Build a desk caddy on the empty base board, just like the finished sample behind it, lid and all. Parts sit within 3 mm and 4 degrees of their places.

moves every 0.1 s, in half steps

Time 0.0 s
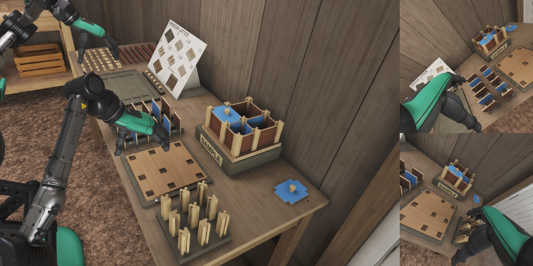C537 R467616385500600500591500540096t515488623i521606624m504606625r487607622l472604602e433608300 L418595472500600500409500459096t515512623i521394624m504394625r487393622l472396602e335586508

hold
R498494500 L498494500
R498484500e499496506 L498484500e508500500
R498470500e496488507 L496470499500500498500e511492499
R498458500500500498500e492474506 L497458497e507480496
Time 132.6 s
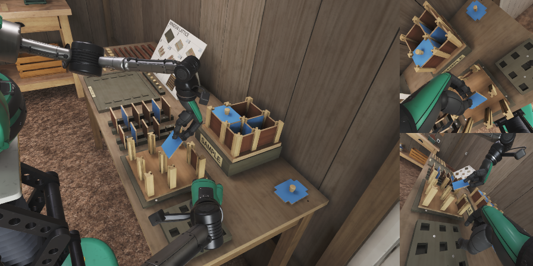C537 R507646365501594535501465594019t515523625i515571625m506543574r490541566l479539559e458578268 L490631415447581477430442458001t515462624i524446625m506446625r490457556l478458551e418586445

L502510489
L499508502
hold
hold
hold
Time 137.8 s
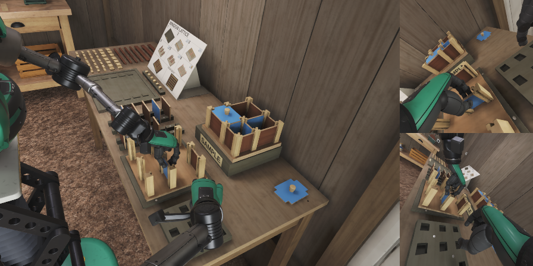C537 R507646366501594535501465594019t515523625i515571625m506543574r490541566l479539559e458578268 L482654409503600503412504454007t515465625i524443625m506443625r490457556l478458551e398603457

Li500494500m500493500r500500503l500501504
Lr500501504l500501503
Lt500501500r500502507l501501505
L500498500i500499500l501501504
L500492500r500501504l501501504
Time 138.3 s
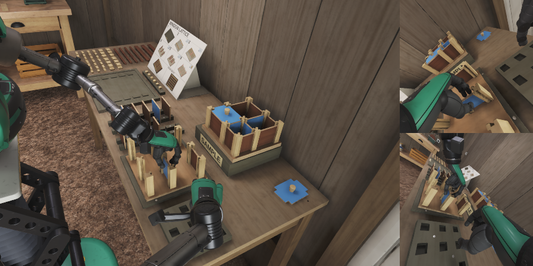C537 R507646366501594535501465594019t515523625i515571625m506543574r490541566l479539559e458578268 L482654409503600503412504454018t515470625i524437625m506436625r490460563l479460557e398603457

L500480500r500500502l500500502
L500462500r500500502
L498448503l500500501
L492450523
L487464548
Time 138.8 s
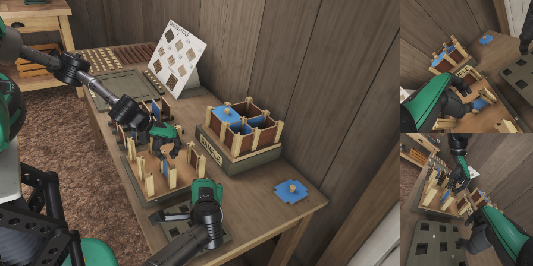C537 R507646365501594535501465594019t515523625i515571625m506543574r490541566l479539559e458578268 L481645410504600503412505454018t515470625i524437625m506436625r490460566l479461559e398600460

L479482573499500502500e461480552
L474494589e447478557
L472502597499500502500e438478556
L469504598498500503500
L471506599
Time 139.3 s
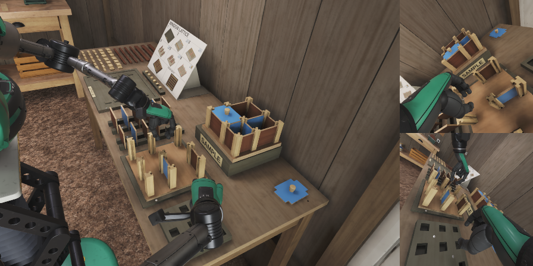C537 R507646366501594535501465594019t515523625i515571625m506543574r490541566l479539559e458578268 L475643433502600502412503453018t515470625i524437625m506436625r490460566l479461560e385595473

L471506599
L472506597499500502500
L470506596e439468534
L473506595
L474510589499500502500
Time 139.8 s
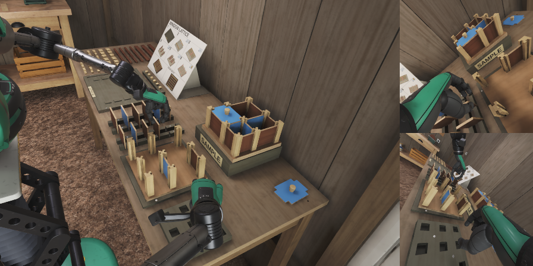C537 R507646366501594535501465594019t515523625i515571625m506543574r490541566l479539559e458579268 L468644458501600501412501453018t515470625i524437625m506436625r490460566l479461560e368588483

L480518571
L485526551
L491524527
L498516508
L500508500500498500500
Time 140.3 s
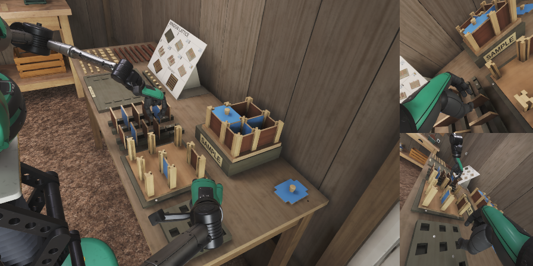C537 R507646366501594535501465594019t515523625i515571625m506543574r490541566l479539559e458578268 L464649470500600501411500453018t515470625i524437625m506436625r490460566l479461560e362587484

hold
hold
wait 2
L498512499500498500500
L497524501500496500500
L497530501
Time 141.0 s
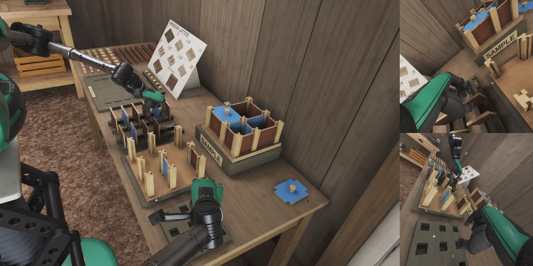C537 R507646366501594535501465594019t515523625i515571625m506543574r490541566l479539559e458578268 L464652469500600501413500452018t515470625i524437625m506436625r490460566l479461560e362588484

L500526500
L500520500
L500510500
hold
hold
Lt500496500i500502500m500503500
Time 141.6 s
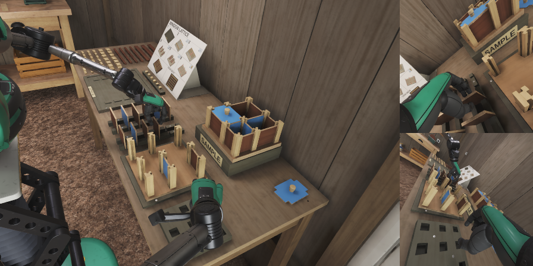C537 R507646366501594535501465594019t515523625i515571625m506543574r490541566l479539559e458578268 L464657469500600501413500451018t515470625i524437625m506436625r490460566l479461560e363590483

L500500500t500494500i500505500m500505500
Lm500505500
Lt500495500i500505500m500506500
Lt500495500i500505500m500506500
Lt500495500i500505500m500506500
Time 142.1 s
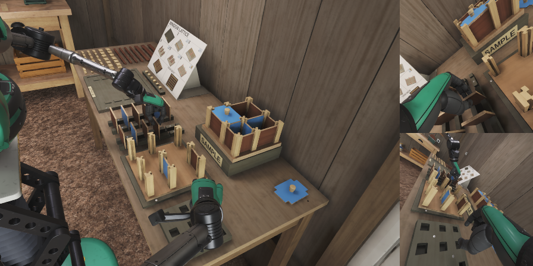C537 R507646366501594535501465594019t515523625i515571625m506543574r490541566l479539559e458578268 L464657469500600501413500451005t515463625i524443626m506444626r490460566l479461560e363590483

Lt500499500i500505500m500501500
Lt500495498i499502499m500503498
Lt501488496i499503498m499505497r500500498l500500498
Lt502483494i498505497m499507496r500500497l501500497
hold
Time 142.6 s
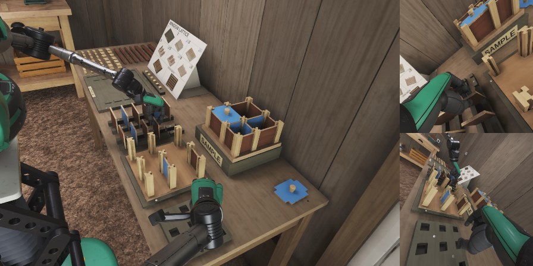C537 R507646366501594535501465594019t515523625i515571625m506543574r490541566l479539559e458578268 L464657469500600501413500451002t515462625i524445625m506445626r490460564l479461558e363590483

L498494499i499507497m500508496r500500497l501499497
L498486499i499507498r500500497
L500474500l500500498
L500464500499502502500r500500497l500500498
L500454500498510503500
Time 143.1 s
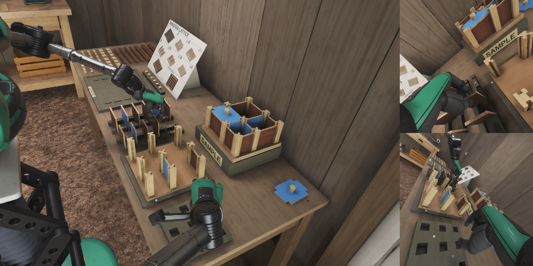C537 R507646366501594535501465594019t515523625i515571625m506543574r490541566l479539559e458578268 L464652469499600501412500452001t515461625i524445626m507445625r490460560l479460554e362588484

L503446499498520508500r500499497l500499498e502466513
L504436493496530511500
L507428483497534514500
L510434467497536514500r499499498l500499498
L514444451497536514500
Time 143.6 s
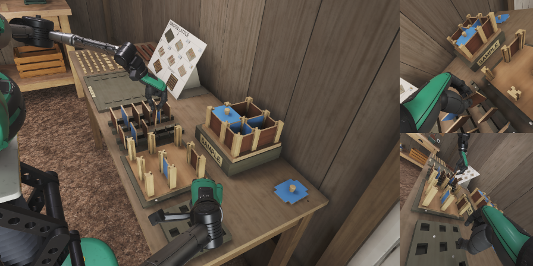C537 R507646366501594535501465594019t515523625i515571625m506543574r490541566l479539559e458578268 L465636466490599499404490475001t515461625i524445626m507445625r490459557l478459552e365581486

L515460437498536515500
L517470429498536515500r500498499
L519482426501536514500
L519490426501536514500
L519498423503536515500
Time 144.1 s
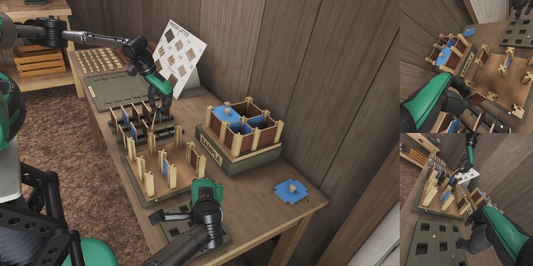C537 R507646366501594535501465594019t515523625i515571625m506543574r490541566l479539559e458578268 L469629448477597505403477507001t515461625i524445626m507445625r490457555l478458551e379580483

L520500421504534514500
L518502420504536514500e568496470
L517502422504536514500
L517502422505536512500
L518502420506536510500
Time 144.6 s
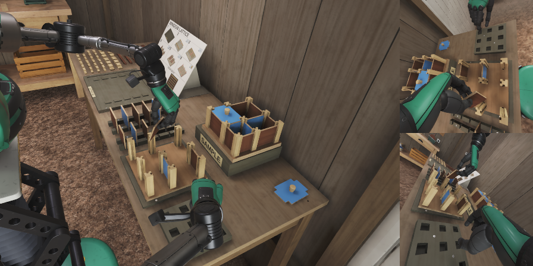C537 R507646366501594535501465594019t515523625i515571625m506543574r490541566l479539559e458578268 L473630428468593517414464535001t515461625i524445626m507445625r490457555l478458551e397580474

L518502420507534511500
L518500420507534511500
L518502420509536512500
L517504422510536510500
L516502419511536509500
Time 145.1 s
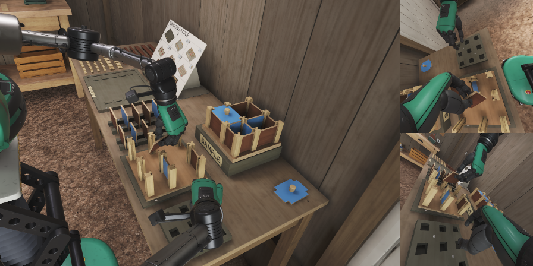C537 R507646365501594535501465594019t515523625i515571625m506543574r490541566l479539559e458578268 L478630408467588535433452557001t515461625i524445626m507445625r490457555l478458551e413579458

L515502421509536508500
L515502426509534508500
L512504431510530506500e541472429
L511504441510526503500e532466440
L508504458508520502500e522476453
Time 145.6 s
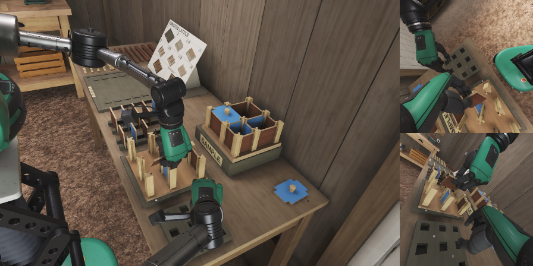C537 R507646365501594535501465594019t515523625i515571625m506543574r490541566l479539559e458578268 L482631391474582552455442568001t515461625i524445626m507445625r490457555l478458551e424574439

L503508479
L501512494500504500500
hold
hold
hold
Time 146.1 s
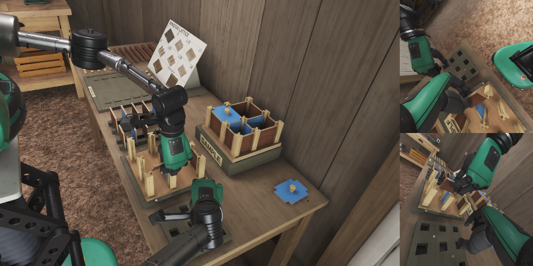C537 R507646366501594535501465594019t515523625i515571625m506543574r490541566l479539559e458578268 L483633388476581554459441569001t515461625i524445626m507445625r490457555l478458551e425573436

hold
hold
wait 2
L501502498499498502500
L502506497500498504500
L500508496
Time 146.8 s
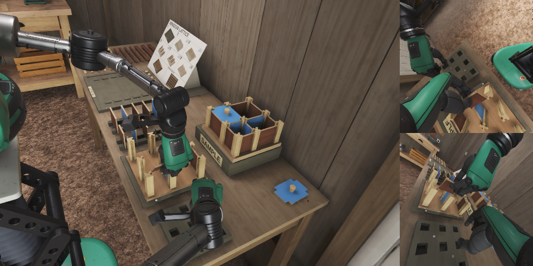C537 R507646366501594535501465594019t515523625i515571625m506543574r490541566l479539559e458578268 L483634388474580554459441569001t515461625i524445626m507445625r490457555l478458551e426574435

L499506497500500500500
L497506498502500497500i498507497m499507497
L496506500
L495504497
L495502497
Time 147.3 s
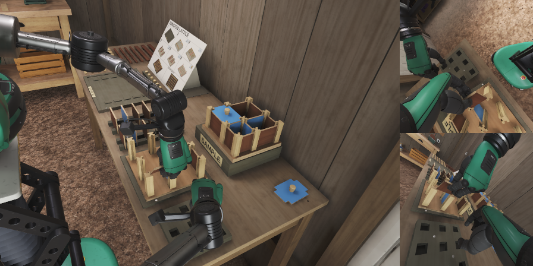C537 R507646366501594535501465594019t515523625i515571625m506543574r490541566l479539559e458578268 L482635387475580554458440569001t515461625i523445625m507445626r490457555l478458551e425575435

L498502499496498502500
L503504502494498506500
L508504502495498509500
L506504501495500509500
L503500502495502504500
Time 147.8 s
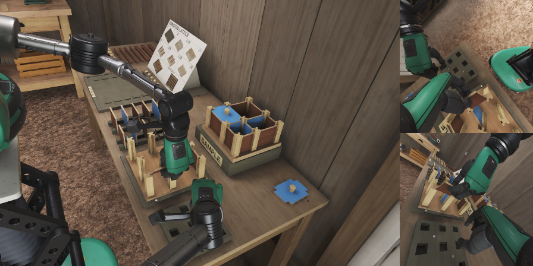C537 R507646366501594535501465594019t515523625i515571625m506543574r490541566l479539559e458578268 L483636387470581551461441571001t515461625i523445625m507445626r490457555l478458551e426576433

L501498505494502499500
L497494510488500493500
L493492512481500489500
L492490518474500485500
L490488522469500482500
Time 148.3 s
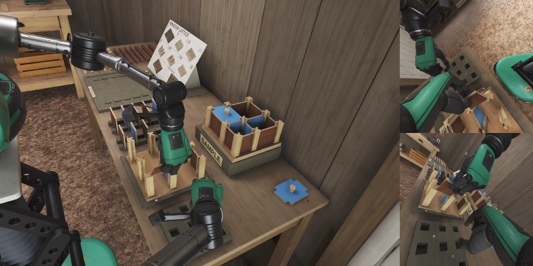C537 R507646365501594535501465594019t515523625i515571625m506543574r490541566l479539559e458578268 L482635389478590538457456579001t515461625i523445625m507445626r490457555l478458551e422578443

L486488524467500481500
L483490525465500480500e445524577
L485494526464500482500
L485498526464500482500
L487506523471498483500
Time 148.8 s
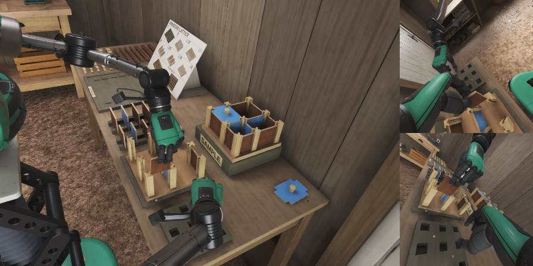C537 R507646366501594535501465594019t515523625i515571625m506543574r490541566l479539559e458578268 L479634395495600508452490587001t515461625i523445625m507445626r490457555l478458551e407585462

L490512517477498487500
L494510510487500495500
hold
hold
hold
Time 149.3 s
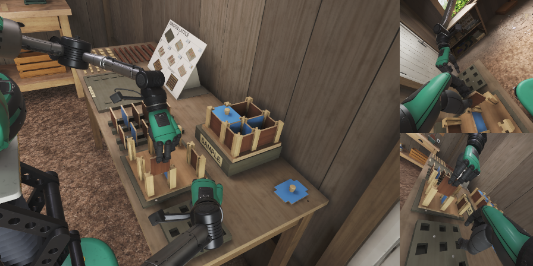C537 R507646365501594535501465594019t515523625i515571625m506543574r490541566l479539559e458578268 L478635396498600500452499588001t515461625i523445625m507445626r490457555l478458551e401589466

hold
L500500500
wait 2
L498516499500504496500
L497534498501506494500
L497554498
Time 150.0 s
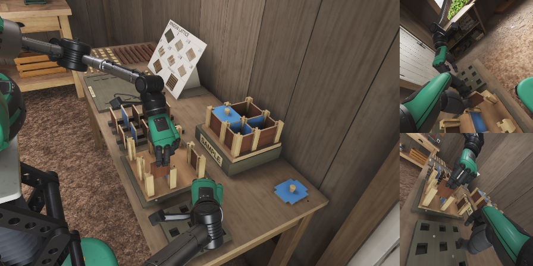C537 R507646365501594535501465594019t515523625i515571625m506543574r490541566l479539559e458578268 L478640396501600501454500589001t515461625i523445625m507445626r490457555l478458551e400591466

L500564500501502498500
L500562500
L500552500
L500536500
L500522500t501489496i499505498m499506497
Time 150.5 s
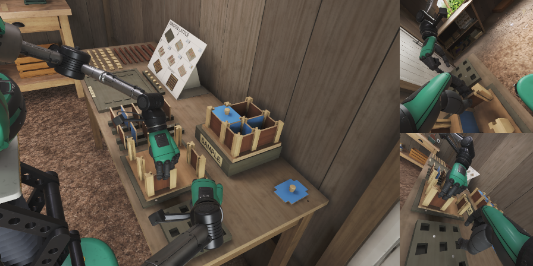C537 R507646366501594535501465594019t515523625i515571625m506543574r490541566l479539559e458578268 L478653396501600501455500589001t515461625i523445625m507445626r490457555l478458551e399597463

L498510499t500496499i500502499m500502499
Lt500501500i500499500m500499500
L499500502t500501500m500498500
Lt500502500i500498500m500498500
Lt500502500i500497500m500497500
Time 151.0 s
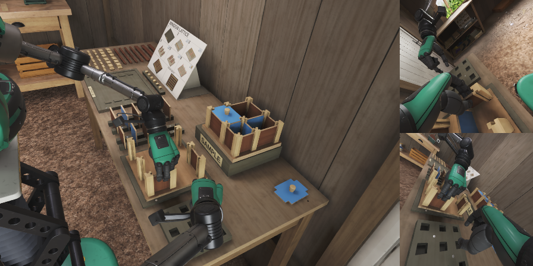C537 R507646365501594535501465594019t515523625i515571625m506543574r490541566l479539559e458578268 L478654396501600501455500589006t515464625i524443625m507443626r490457555l478458551e399597462

Lt500505500i500494500m500494500r500501501l500501501
Lt500506500m500494500r500501502
Li500496500r500502506l500501504
Lr500501504l501501503
L500500500r500502506l501501506
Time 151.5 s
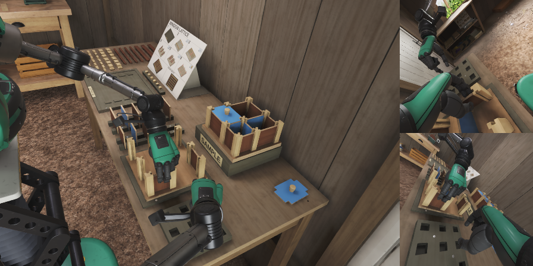C537 R507646366501594535501465594019t515523625i515571625m506543574r490541566l479539559e458578268 L478654396501600501455500589018t515470625i524437625m507437626r490459561l478460554e399597462

Lr500501505
L500498500l500501504
L500492500r500500502l500500502
L500482500r500500501
L500462500
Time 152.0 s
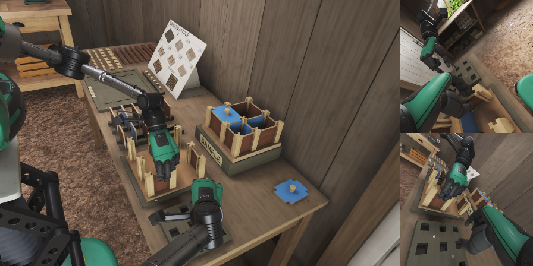C537 R507646366501594535501465594019t515523625i515571625m506543574r490541566l479539559e458578268 L478652396501600501455500589019t515470625i524437625m507437626r490460566l478461559e399597463

L498448503500498500500e502476517
L492450518500484500500
L486462536500470500500
L480478551500462500500
L478488559500462500500
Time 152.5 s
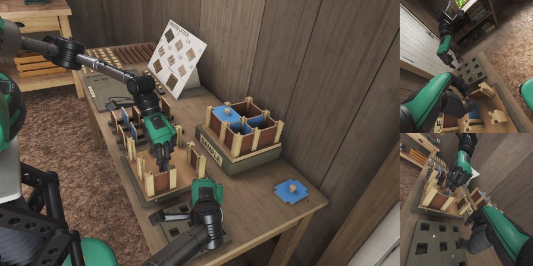C537 R507646366501594535501465594019t515523625i515571625m506543574r490541566l479539559e458578268 L475642404501600501437500578019t515470625i524437625m507437626r490460566l478461559e394592470

L477496560500462500500
L479498561499462502500
L480500560499460502500
L479500561500460500500
L477502560500462500500
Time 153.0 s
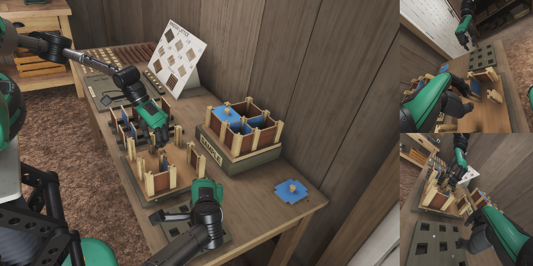C537 R507646365501594535501465594019t515523625i515571625m506543574r490541566l479539559e458578268 L469642420501600501414500551019t515470625i524437625m507437626r490460566l478461559e380591478

L477500560500462500500
L478500559500462500500
L479500561502462501500e459488516
L479502561501462503500e460486514
L479500561499462502500e461488512
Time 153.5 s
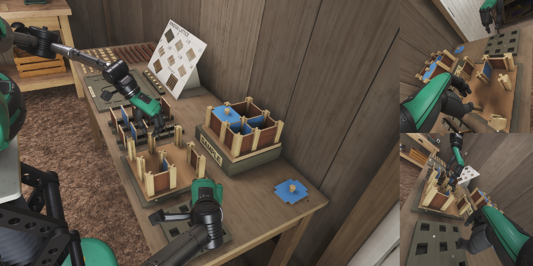C537 R507646366501594535501465594019t515523625i515571625m506543574r490541566l479539559e458578268 L464642436500600501402500519019t515470625i524437625m507437626r490460566l478461559e368589483

L479500561500462500500
L479502561500460500500
L480500560500460500500
L478500559500462500500
L478502559502462501500
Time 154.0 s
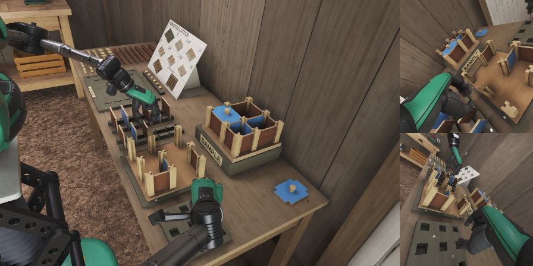C537 R507646366501594535501465594019t515523625i515571625m506543574r490541566l479539559e458578268 L458642452500600501401500484019t515470625i524437625m507437626r490460566l478461559e358587485

L480506560502462501500
L483516555500464500500
L483524546500466500500
L489528531500472500500
L493528517500478500500
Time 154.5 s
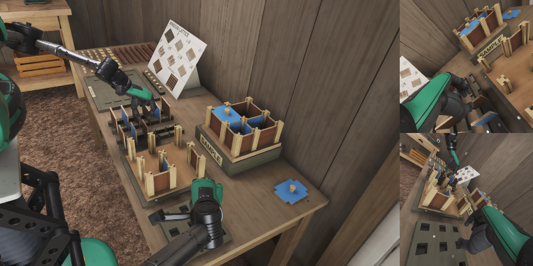C537 R507646366501594535501465594019t515523625i515571625m506543574r490541566l479539559e458578268 L454647463500600500410501456019t515470625i524437625m507437626r490460566l478461559e353587484

L499524506
L499518502
hold
hold
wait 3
L500512500499498502500
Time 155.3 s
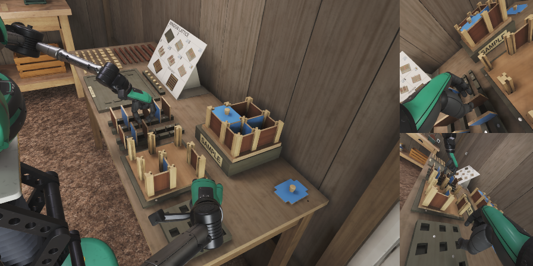C537 R507646366501594535501465594019t515523625i515571625m506543574r490541566l479539559e458578268 L454650464500600501411501454019t515470625i524437625m507437626r490460566l478461559e353589484

L500522500501496503500
L499528502e506506497
L499526502500498500500
L500518500
L501510498
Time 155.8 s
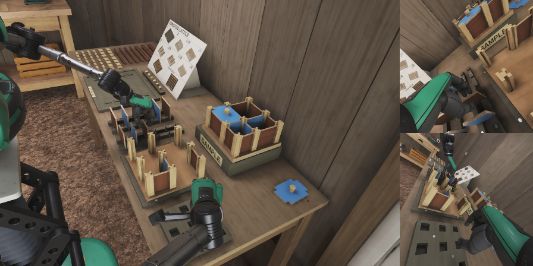C537 R507646366501594535501465594019t515523625i515571625m506543574r490541566l479539559e458578268 L454656464499600501413499452019t515470625i524437625m507437626r490460566l478461559e355591483

L500504500
hold
hold
Lt500496500i500503500m500504500
Lt500493500i500505500m500506500
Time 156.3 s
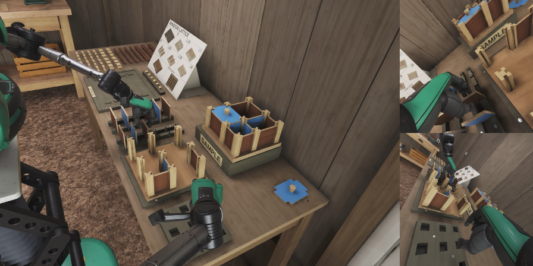C537 R507646366501594535501465594019t515523625i515571625m506543574r490541566l479539559e458578268 L454657464499600501412500452015t515468625i524438625m507439626r490460566l478461559e355591483

Li500505500m500506500
Lt500494499i500505500m500506499
Lt500494500i500505500m500506500
Li500505500m500506500
Lt500500499i500504500m499500500
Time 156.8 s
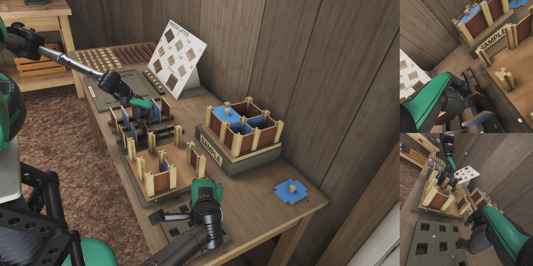C537 R507646365501594535501465594019t515523625i515571625m506543574r490541566l479539559e458578268 L454656464499600501412500452003t515463626i524445626m507445627r490460566l478461559e355591483

Lt501493497i499502499m499503498
Lt502487495i499504498m499505496r500500497l501500498
Lt502483494i498505497m499508496
L500498500i499506497r500500497l501500497
L500492500r500500497
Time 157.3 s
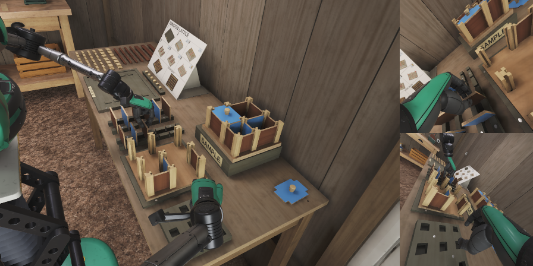C537 R507646366501594535501465594019t515523625i515571625m506543574r490541566l479539559e458578268 L454656464499600501412500452002t515462624i524445625m506445625r490460563l479461557e355591483

L500486500l500500498
L500476500r500500497l500500498
L500466500
L500454500497500505500r500499497l500499498
L501444498497500510500
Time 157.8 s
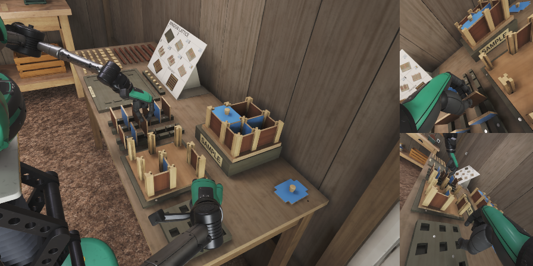C537 R507646366501594535501465594019t515523625i515571625m506543574r490541566l479539559e458578268 L454648464497600500413497452001t515461624i524445625m506445626r490460559l479460554e355589484

L506430490494500515500r500499498l500499498
L511420476492500518500
L522422450490500522500e572492500
L530436427489500524500r499499499l500499499e594500489
L536456410491500525500
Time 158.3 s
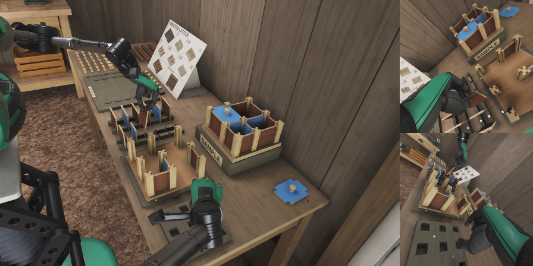C537 R507646366501594535501465594019t515523625i515571625m506543574r490541566l479539559e458578268 L458630452480598492415478452001t515461624i524445625m506445626r490459557l478459552e368586484

L538474402491500525500
L538490397489500524500t501486495r500498499l500500499
L538496397489500524500
L538498397489500524500
L538500397490500522500
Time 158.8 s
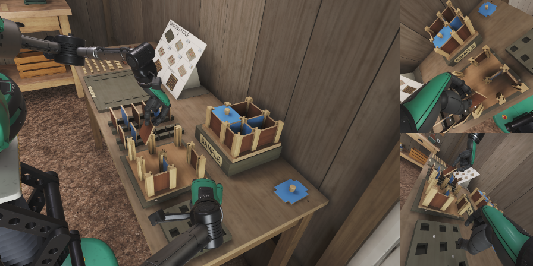C537 R507646366501594535500465594019t515523625i515571625m506543574r490541566l479539559e458578268 L467628425460590483422456455001t514462624i524445625m506445626r490457556l478458551e395590470

L537502399490500522500e582496429
L534506404489498519500e572484435
L528514424491498516500e557478449
L520522445493500512500e540480463
L510522471496500507500e523486481
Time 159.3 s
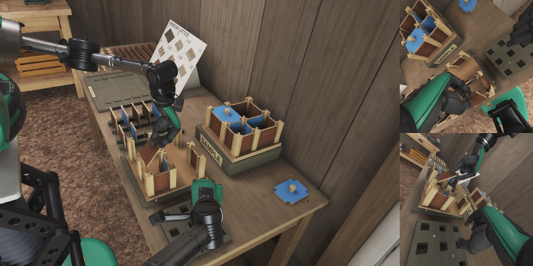C537 R507646365501594535501465594019t515523625i515571625m506543574r490541566l479539559e458578268 L474631405446581477430442458001t514462624i524445625m506445626r490457556l478458551e412586455

L503516490e506490497
hold
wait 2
L500500500
hold
hold
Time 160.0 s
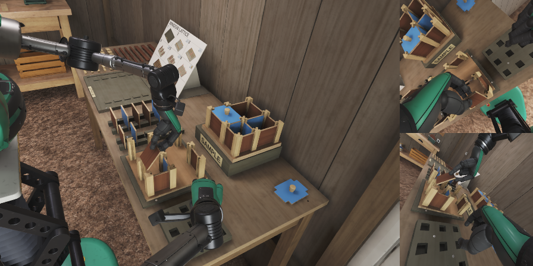C537 R507646365501594535501465594019t515523625i515571625m506543574r490541566l479539559e458578268 L474633404446581476430442458001t514462624i524445625m506445626r490457556l478458551e413585455

hold
L502504501499504502500
L502508501500506504500
L501510498
L501508498
L501506498502502501500
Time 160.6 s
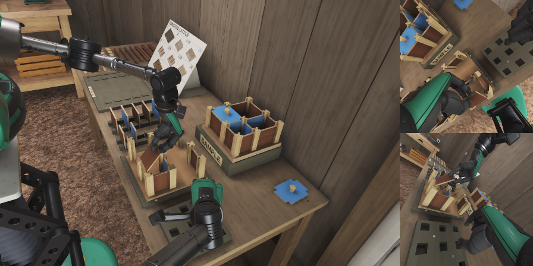C537 R507646365501594535501465594019t515523625i515571625m506543574r490541566l479539559e458578268 L474634404444580477431440460001t514462624i524445625m506445626r490457556l478458551e414585454

L501506498i498507498m500508496
L502504497502500501500
L503504495
L501502498497498498500
L498502503493496496500
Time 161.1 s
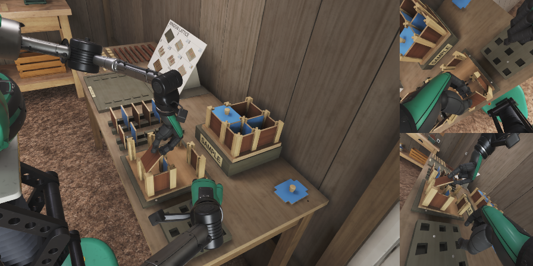C537 R507646365501594535501465594019t515523625i515571625m506543574r490541566l479539559e458578268 L475636404444580478431440460001t514462624i523445625m506446625r490457556l478458551e414586453

L498502508491498495500
L498502508491500495500
L495502504494502494500
L495500501500502493500
L493494496507500488500
